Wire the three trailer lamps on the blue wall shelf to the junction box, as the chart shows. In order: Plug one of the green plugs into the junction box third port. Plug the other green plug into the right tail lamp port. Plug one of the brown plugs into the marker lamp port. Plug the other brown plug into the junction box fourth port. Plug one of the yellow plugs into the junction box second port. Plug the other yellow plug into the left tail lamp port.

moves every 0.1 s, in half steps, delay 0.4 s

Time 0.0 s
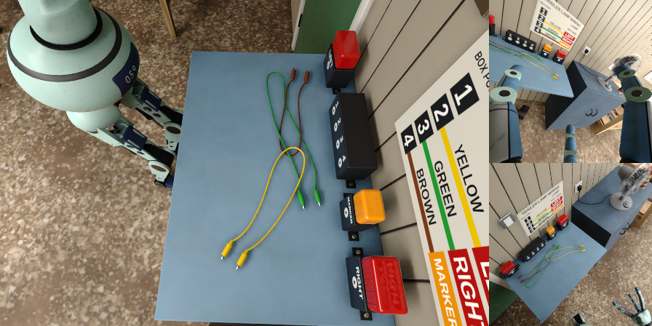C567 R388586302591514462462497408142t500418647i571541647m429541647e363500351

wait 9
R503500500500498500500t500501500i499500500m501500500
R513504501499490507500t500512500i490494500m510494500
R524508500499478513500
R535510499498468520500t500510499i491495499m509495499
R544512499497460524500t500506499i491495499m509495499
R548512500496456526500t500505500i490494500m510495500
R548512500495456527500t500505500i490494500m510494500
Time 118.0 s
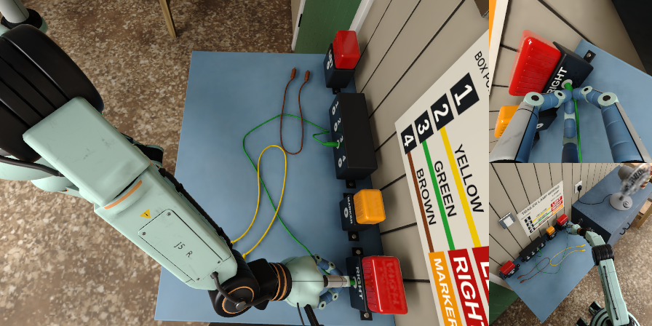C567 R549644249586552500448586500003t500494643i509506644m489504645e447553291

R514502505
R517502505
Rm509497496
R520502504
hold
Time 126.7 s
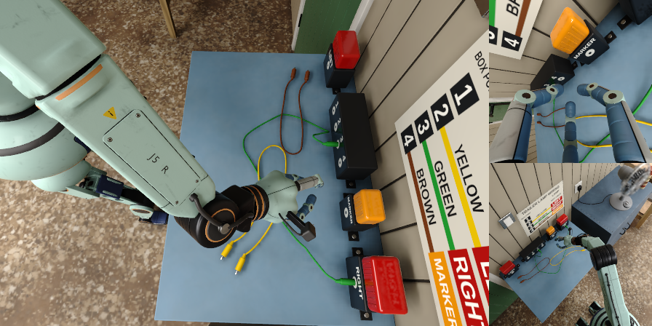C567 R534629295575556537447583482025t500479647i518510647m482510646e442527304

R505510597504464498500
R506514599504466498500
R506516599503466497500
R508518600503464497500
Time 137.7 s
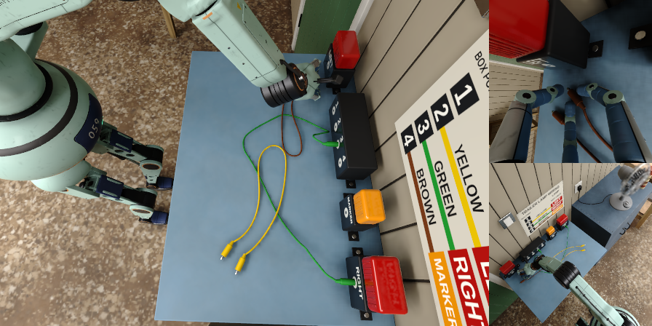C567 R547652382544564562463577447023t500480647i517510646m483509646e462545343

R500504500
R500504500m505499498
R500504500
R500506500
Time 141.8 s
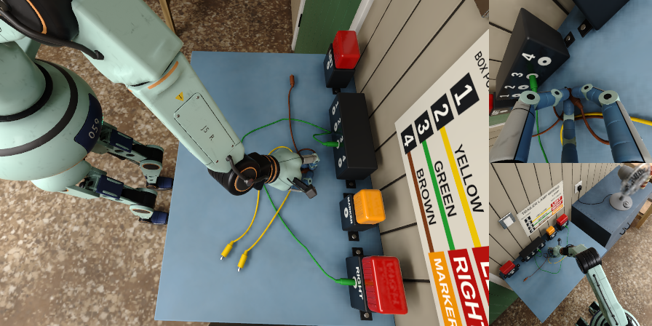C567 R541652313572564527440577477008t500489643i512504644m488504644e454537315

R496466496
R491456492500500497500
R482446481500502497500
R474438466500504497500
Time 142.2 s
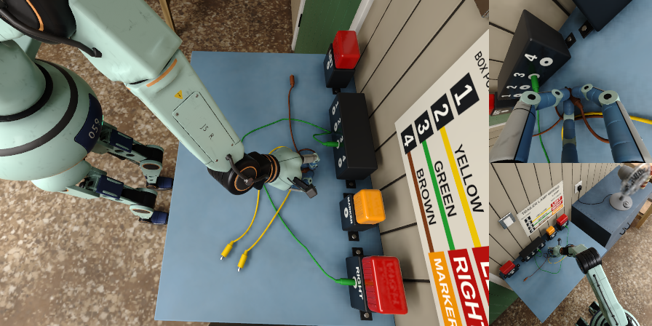C567 R540650312572564527440577477007t500490643i512504644m488504644e453537315

R463436454500506500500
R455440445501508501500
R452448436501510501500
R450458432502512504500
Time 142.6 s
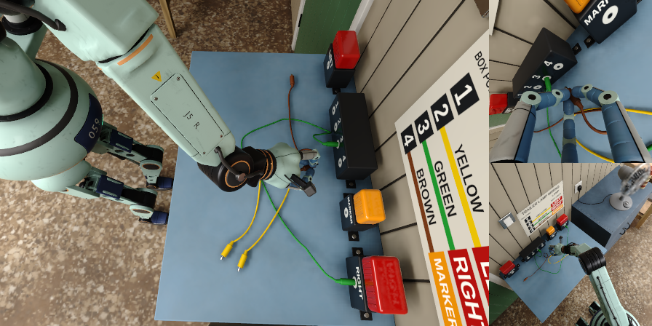C567 R538640309574563525441578478007t500491643i512504644m488504644e449529315

R453468432502512504500
R459476435500510503500
R471486445499508501500
R480494456499508501500
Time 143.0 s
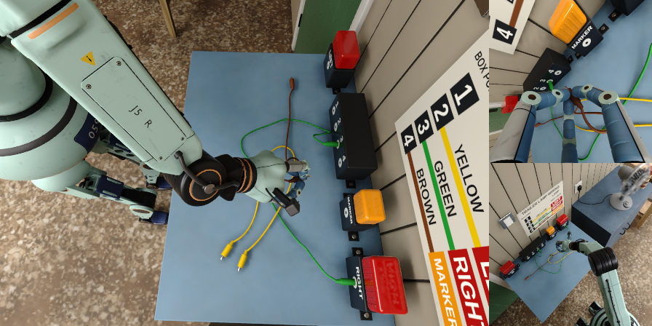C567 R528628296575563521439578483007t500491643i512504644m488504644e439518312

R491498476
R498500493
hold
hold
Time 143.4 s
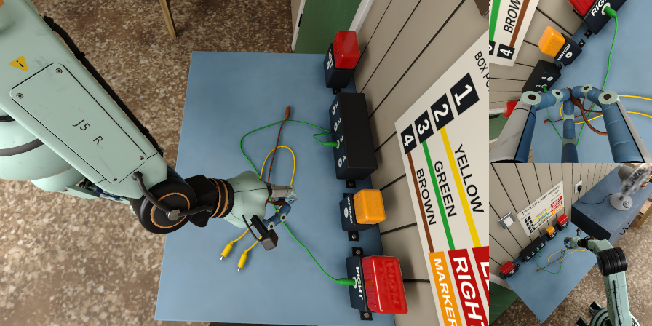C567 R520623283575564515437577487007t500491643i512504644m488504644e432514308

R510500501
R518502500
R528508501500502500500
R536514502
R541520505500502500500
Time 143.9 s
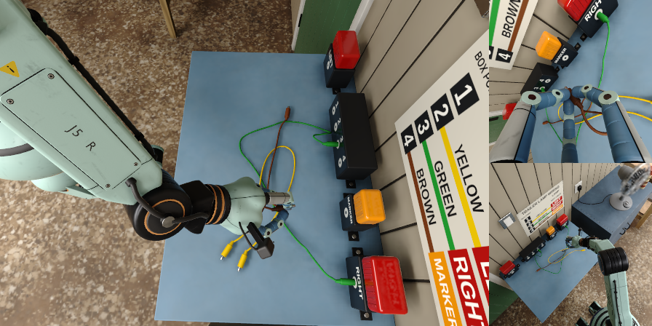C567 R519623281575564514437576488007t500491643i512504644m488504644e432514307

R541530505
R540538506499502499500
R539544505499504499500
R533550505
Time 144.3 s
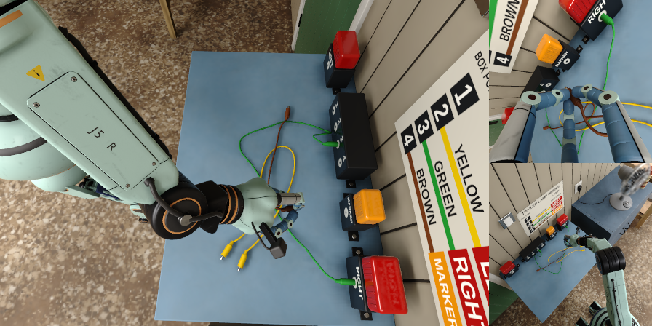C567 R525625281575565514436576489007t500491643i512504644m488504644e435517307

R529554507501502499500
R523554504501504499500
R519550503
R513546503
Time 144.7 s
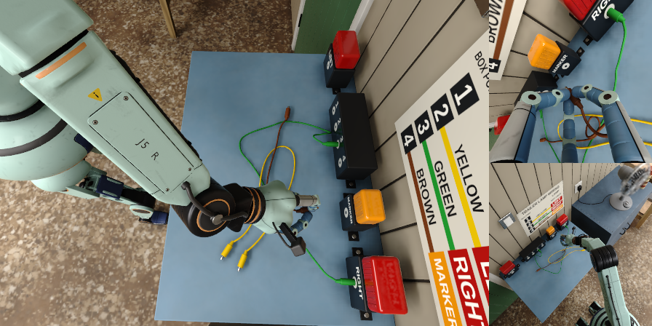C567 R534633282575565512436576489007t500491643i512504644m488504644e442524307

R509538502500502500500
R507532501
R506524500
hold
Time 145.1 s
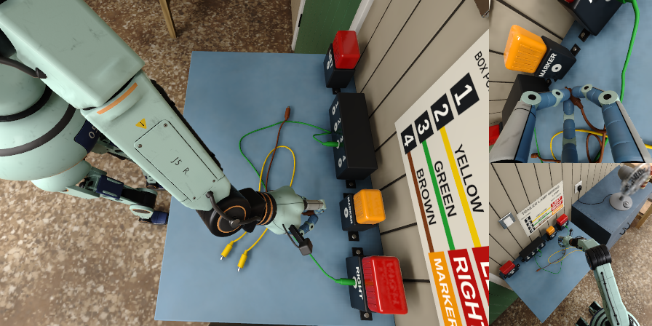C567 R539645284576564511436577491007t500491643i512504644m488504644e448534305

R500502500
hold
hold
R507502501
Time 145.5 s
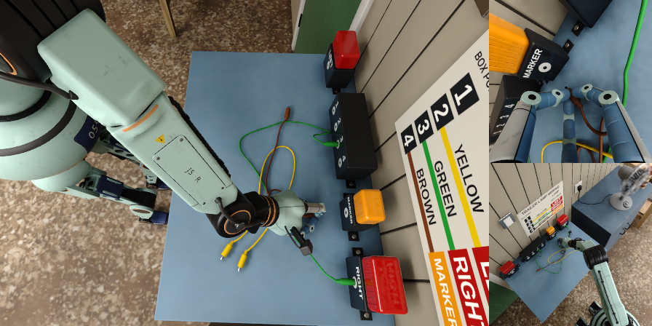C567 R541652284576564511436576492007t500491643i512504644m488504644e450540305

R513506501
R511506502
R506504502
Rt500498501i496500498m505501498
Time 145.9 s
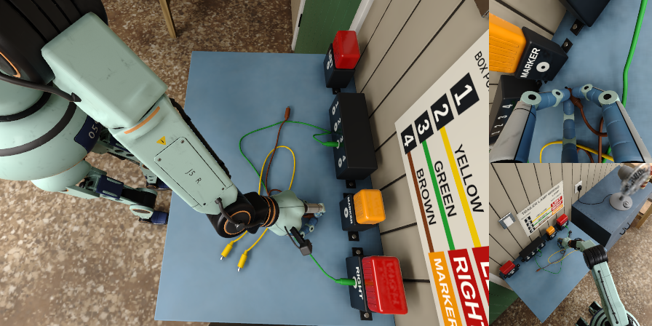C567 R541652284576564511436577492007t500491643i512504644m488504644e451540305

R500500500t500492503i502504501m499504501
R500496500t500489503i506506502m495507502
R500492500i506506502m494507502
R500490500t500496501i506506502m494506502
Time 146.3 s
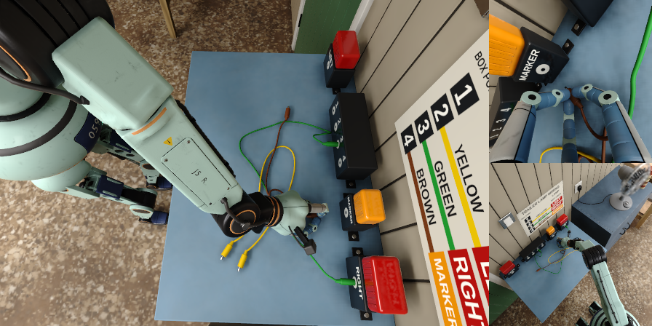C567 R543653284576564511436577492007t500491643i512504644m488504644e451542305

R497488500499500499500i503503501m495504502
R484484500501500490500m498501501
R470484498503500481500i499499500m501499500
R461488495504500477500
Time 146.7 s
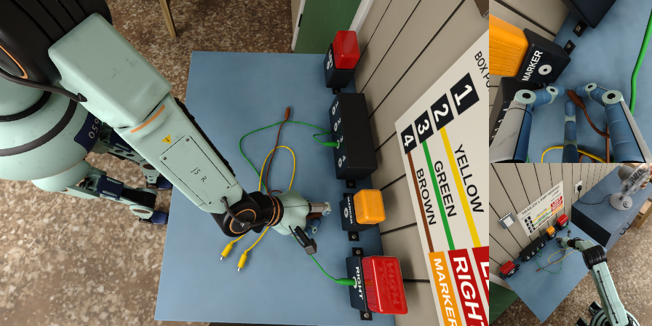C567 R543652284576564511436577492023t500480646i517509646m484509646e451541305

R463494494503500479500
R477498496502500486500
hold
hold
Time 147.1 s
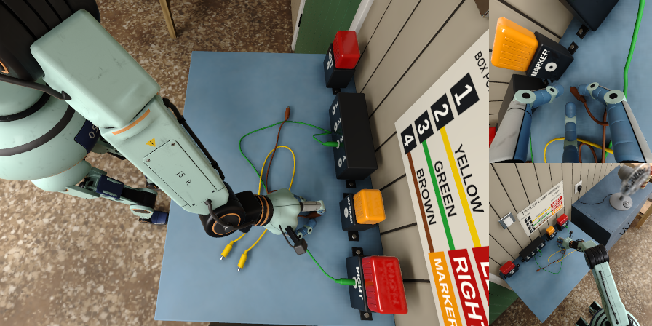C567 R539648284581557511443582492026t500479646i519511647m481511647e449539304

hold
R507506501500492500500i499499500m501499500
R514514499500486500500t500503499i495497498m505497498
R514516499500486500500t500499500i499500500m501500500
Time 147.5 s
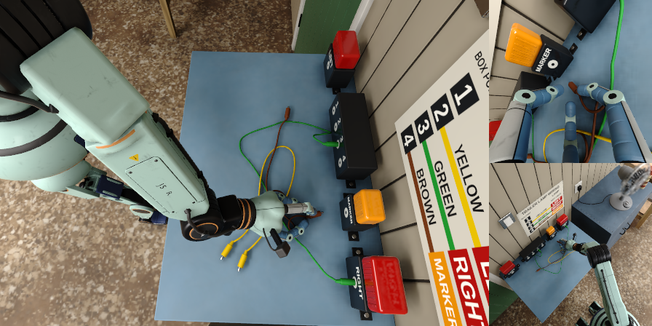C567 R535648283586550511451587494025t500479646i518510647m482511647e448539301

R510516501500488500500t500500501
R506514500i502501501m498501501
R501512499
R501506499
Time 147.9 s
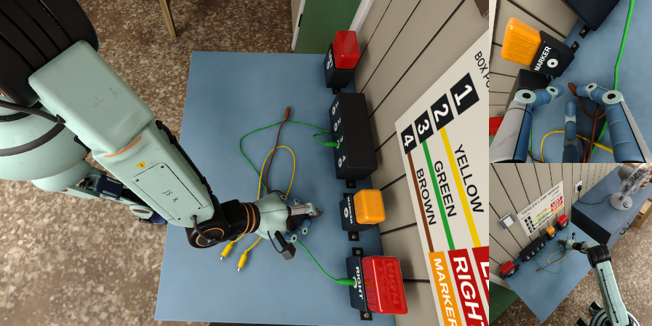C567 R537650283585550517451587490021t500481646i515509646m484509646e449542300

hold
Ri501502500m500503500
R501504501
Rm500504501
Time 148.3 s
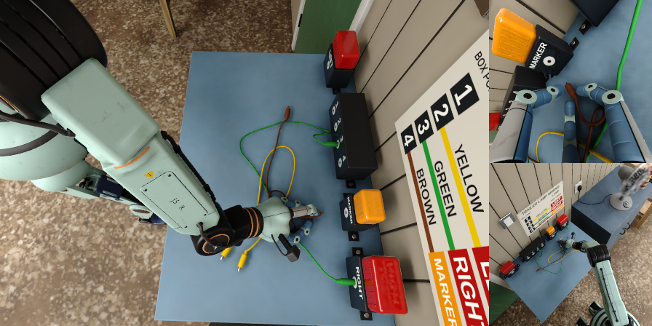C567 R538652283584550520452587488022t500480647i516509646m483508646e449546298

Ri502503501m499505501
R504504501t500502500i501502501m500503501
R504506501t500505498i496499499m504500499
Rt500507497i492497497m508497497
R501506501t500508496i490496495m510496495
R500506500t500504499i495498498m505499498
R500506500
Rt500502500i497500500m503501500
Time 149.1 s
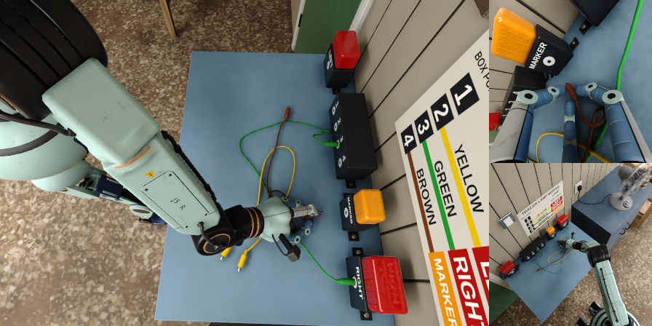C567 R538652283584550520451587488020t500482647i516508646m484507646e449546298

R500506500t500503499i495499499m505500499
Rt500505498i494498498m506499498
R501508501i493498497m507499497
R501508501t500505498
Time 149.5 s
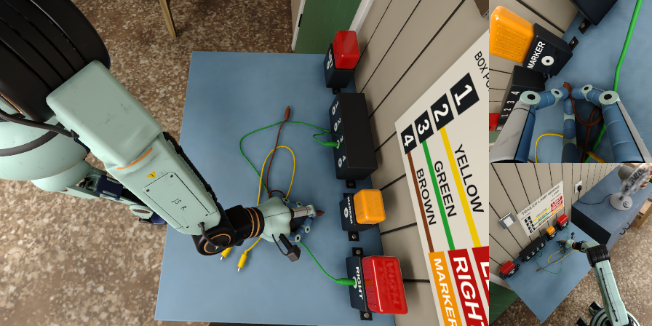C567 R538653283584550520452587488007t500488644i511504643m490503643e450546298

hold
hold
R501506501501498496500
R500502500504498490500t500505498
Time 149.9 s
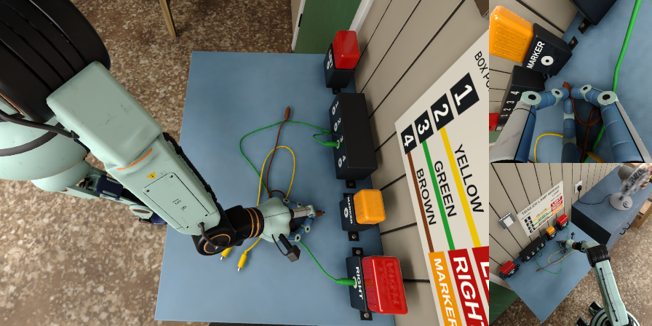C567 R538653283584550520452587488005t500489645i510503644m490502643e450547298

R500500500503500487500
R501494501503502487500
R503488503502504491500t500505498i493498497
R506482502501508499500m507498497
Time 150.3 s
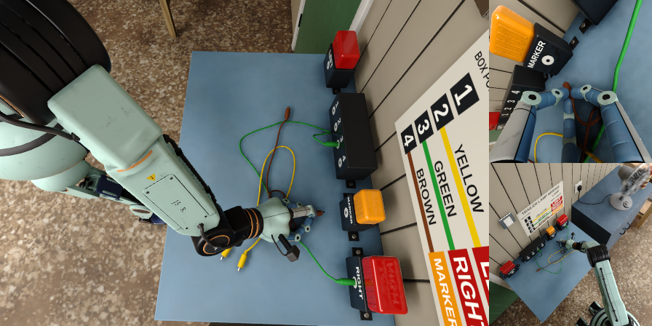C567 R538653283585548521454588488005t500489645i510503644m490502643e450547298

R509478502499512504500
R511480502499516507500
R511484502499518507500i492497496
R512484505499518507500t500503499
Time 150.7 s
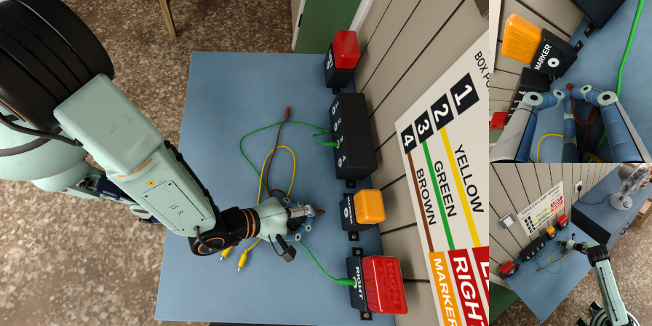C567 R539651284589541520460591491003t500492644i510504644m491503644e450549297

R513486503499518507500
R513488503499516507500
R509492502499514504500m508498497
R506494502500510503500
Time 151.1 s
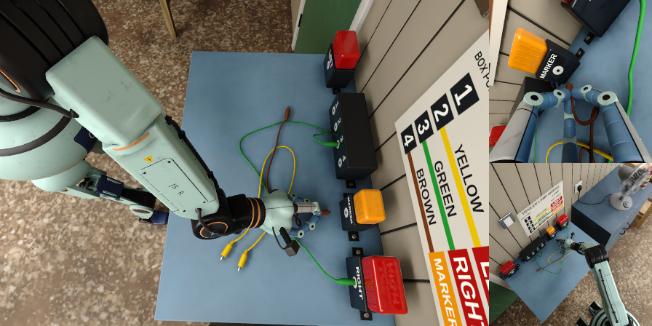C567 R541647284588546509454589496003t500492644i510504644m491503644e450543302

R504496501500506503500
R501498501m508497496
hold
hold
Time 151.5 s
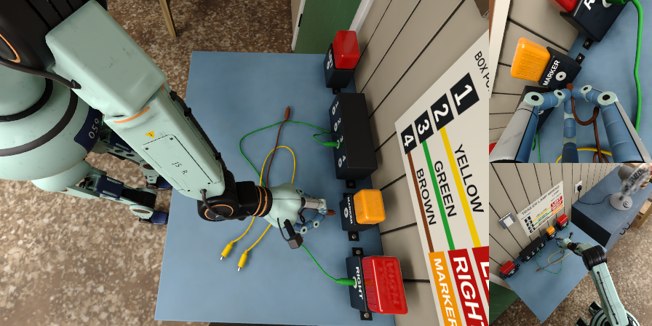C567 R543645284587549499451587501002t500493644i510504644m491503644e451538307

R503500500501498493500
R504502498500498484500
R505502497502498483500
R505502497502498483500
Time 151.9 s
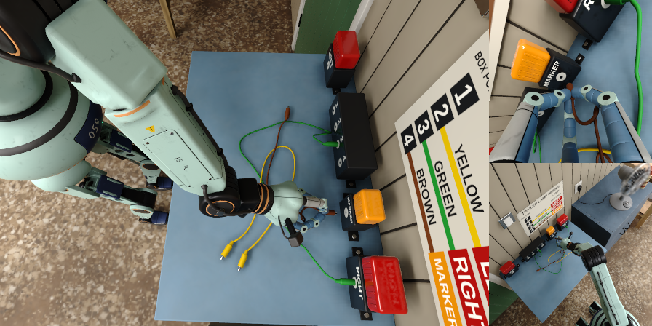C567 R543644284586550498450587502002t500493644i510504645m491503644e451538308

R505502497503498481500
R503504497503498481500
R504502498500498482500
R504502498502498483500
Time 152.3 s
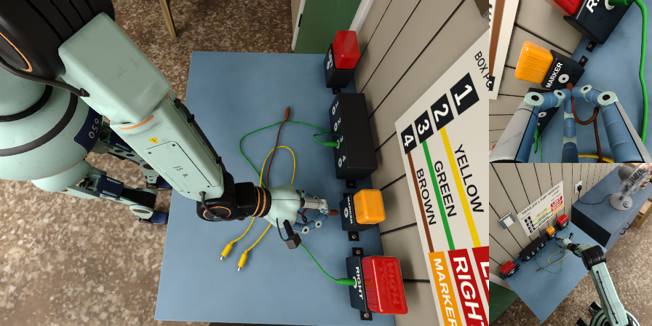C567 R545644284591541500459591502002t500493644i510504645m491503644e452541307

hold
R501500499501500496500
hold
hold
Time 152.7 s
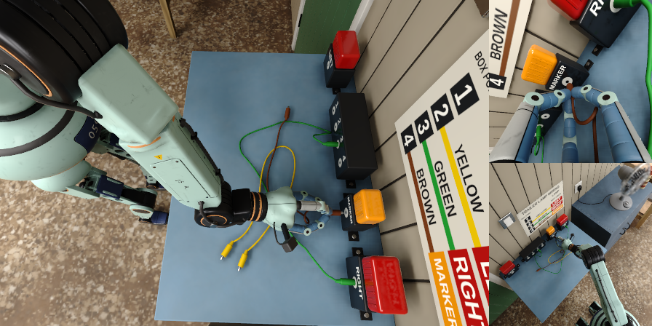C567 R546644284596529501471596502002t500493644i510504645m491503644e453547304

R503502503
R507504504
R507504504
R506502502t500503499
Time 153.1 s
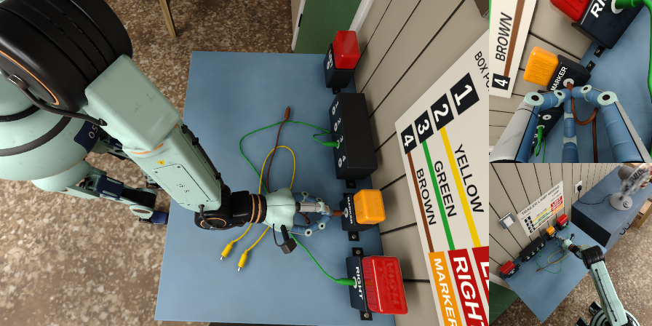C567 R546644283597526502474597503002t500493644i510504645m491503644e454549303

R507502501
R510502501i491496496
R511500499
R513500501
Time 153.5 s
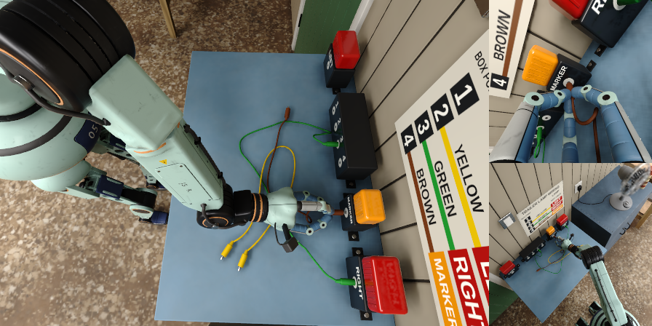C567 R547645284597526502474597503002t500493644i510504645m491503644e454550304

R513500501
R514500502
hold
hold
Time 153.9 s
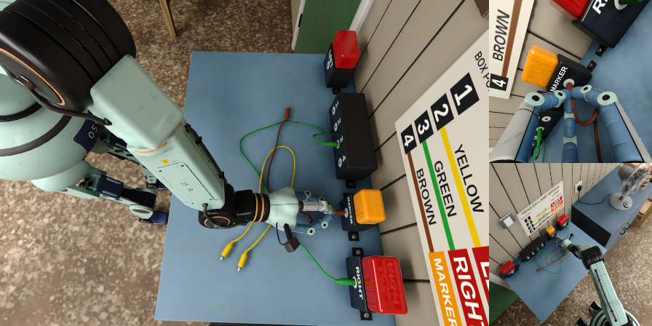C567 R548645284597526502474597503002t500494644i510504645m491503644e454550304

R513502501
R514504502
R517504502
hold
R514502502
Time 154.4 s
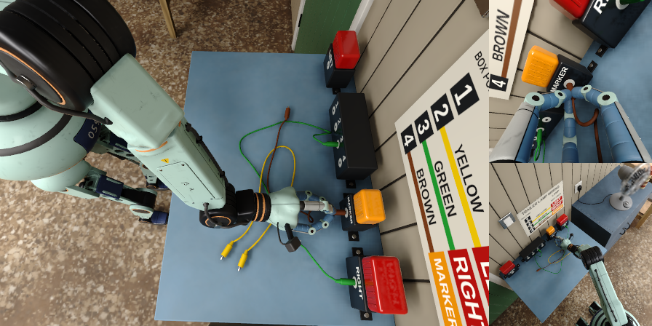C567 R548645284597526501474597503001t500494643i510505645m491503644e454550304

R514500502
R517502502
R519502503
Rt500498501i495498498m504499498
